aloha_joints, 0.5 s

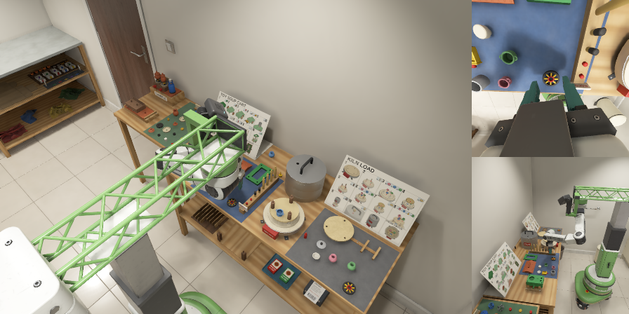R joints -96 76 112 117 -67 -79 -40, 599 189 917, -1 0 -100, 24 -97 0, 48. Torso joints 527. Base. Camera -233 -638 2305, 51 49 -71, 67 -74 -4
[-1.673, 1.318, 1.947, 2.045, -1.169, -1.374, -0.706, 0.51, 0.527, 0.000, 0.000, 0.000]

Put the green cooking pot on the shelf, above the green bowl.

[-1.726, 1.277, 1.902, 1.868, -1.182, -1.358, -0.844, 0.51, 0.526, 0.000, 0.000, 0.000]
